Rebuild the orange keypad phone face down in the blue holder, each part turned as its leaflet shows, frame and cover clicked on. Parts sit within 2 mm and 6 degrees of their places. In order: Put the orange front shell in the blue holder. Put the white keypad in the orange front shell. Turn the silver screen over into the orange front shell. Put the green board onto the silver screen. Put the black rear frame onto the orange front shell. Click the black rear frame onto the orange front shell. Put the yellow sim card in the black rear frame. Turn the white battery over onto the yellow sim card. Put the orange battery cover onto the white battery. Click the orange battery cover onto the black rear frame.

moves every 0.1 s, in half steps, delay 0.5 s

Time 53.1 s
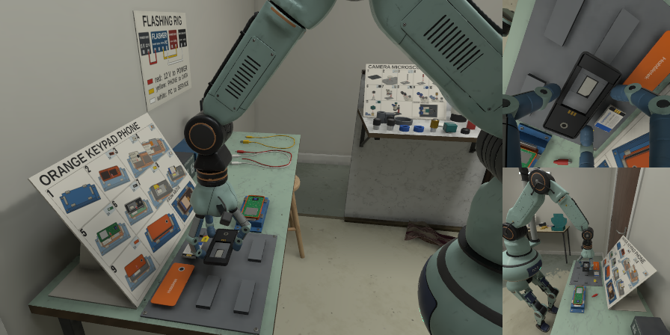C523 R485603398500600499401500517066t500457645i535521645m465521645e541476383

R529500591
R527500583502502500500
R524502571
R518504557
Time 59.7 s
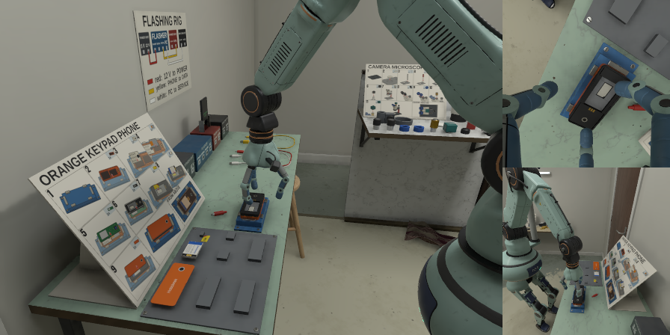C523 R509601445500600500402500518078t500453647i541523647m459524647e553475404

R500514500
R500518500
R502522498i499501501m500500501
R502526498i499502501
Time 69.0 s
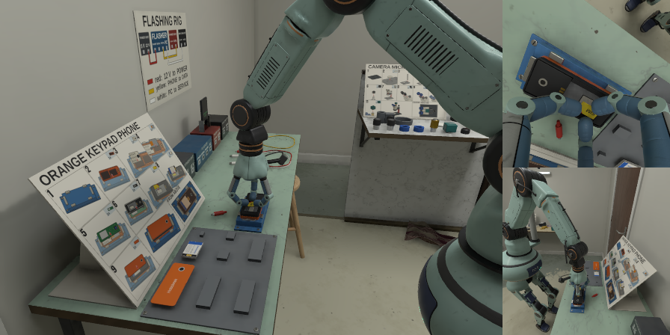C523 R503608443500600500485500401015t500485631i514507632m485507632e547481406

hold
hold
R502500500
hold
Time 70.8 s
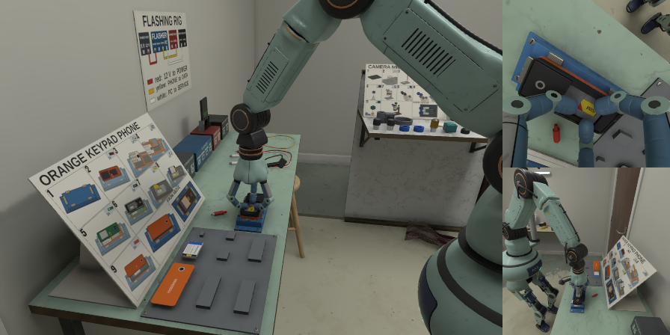C523 R503610443500600500487500401023t500480632i516510632m483510632e547482406

R500474500
R500482500
R500490502
hold
hold
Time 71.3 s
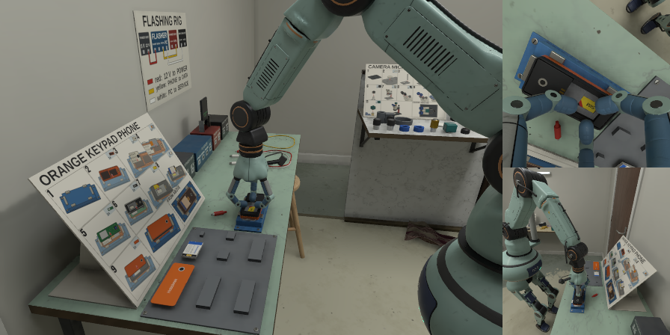C523 R503608443500600500487500401024t500480632i517510632m482510632e547481406

hold
R485502483t500488501i510505500m491505500
R467504465500502500500
R452506448
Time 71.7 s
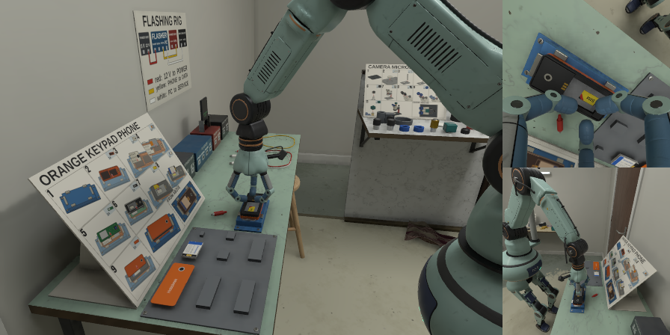C523 R503605443500600500487500401024t500480632i517510632m482510632e549479405

R440508438500502500500t500497499
R430508428
R427510422500502500500
R427510422500504502500
R430510428
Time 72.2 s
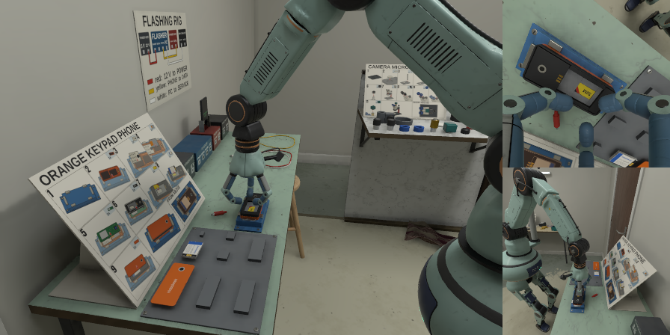C523 R499605440500600500486500401038t500472633i523513632m477513632e547480403

R438510438
R450512448500502500500
R463510461
R477508475
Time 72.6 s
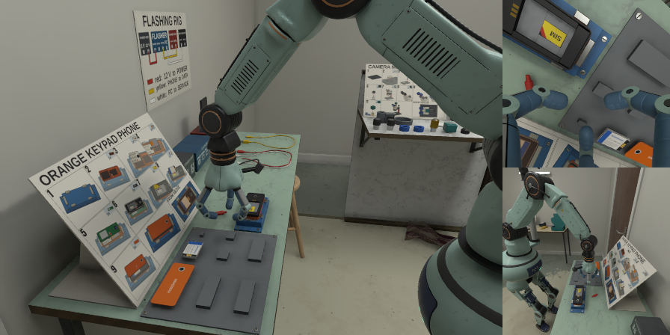C523 R485607424501600500485501401046t500469632i527515632m474515632e540483396

R488506488
R494504494
hold
hold
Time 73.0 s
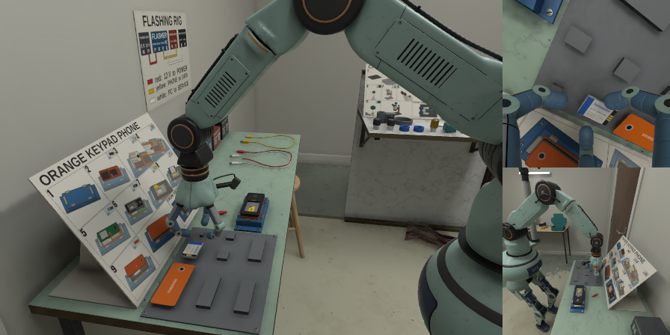C523 R472609410501600501483501401046t500469632i527515632m474515632e533489389

hold
R502512502
R504524504
R504526502
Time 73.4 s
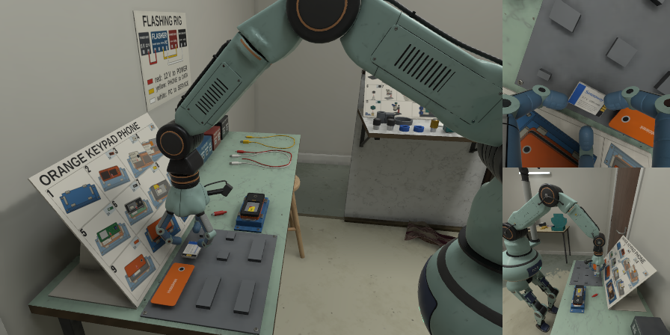C523 R468610407500600501482501402046t500469632i527515632m474515632e531491387

R502520500
R500514500
hold
R500502500
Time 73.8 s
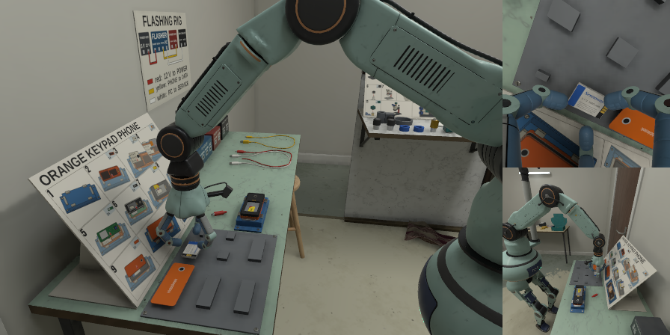C523 R469612407500600500483500402046t500469632i527515632m474515632e530491387

hold
R500500500
hold
Rt500505500i495497500m505497500
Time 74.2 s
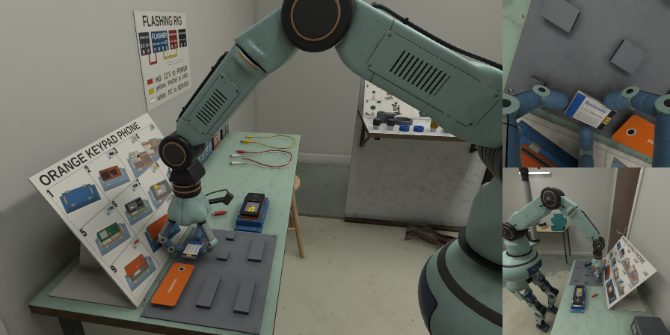C523 R469616407500600500483500402046t500469632i527515632m474515632e529494388

Rt500500501i499500500m501499500
Rt500501500i497499499m503499499
Rt500505500i496498500m504498500
hold
Rt500505500i501500501m499500501
Rt500499500i499500499m501499499
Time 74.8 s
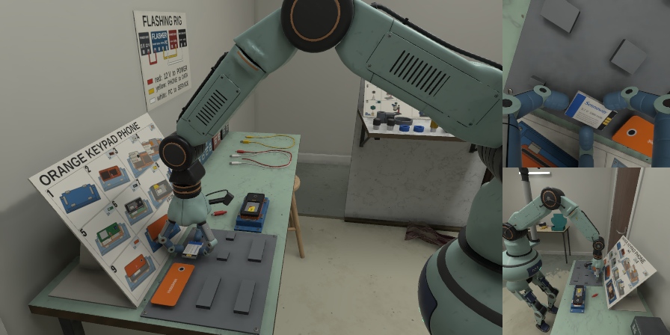C523 R469616407500600500483500402041t500471632i525514632m475514632e529494388

Rt500500499i496498498m504498498
Ri497498498m503498498
Ri496498499m504499499
Rt500501500
hold
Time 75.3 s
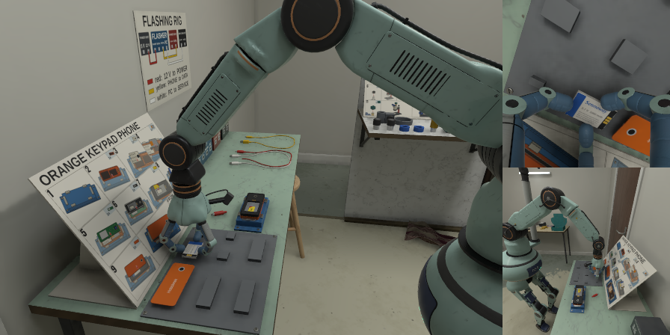C523 R469616407500600500483500402036t500475633i523513633m477513633e529494388

hold
R500494500m504499498
R500488500i496499498
R500480500
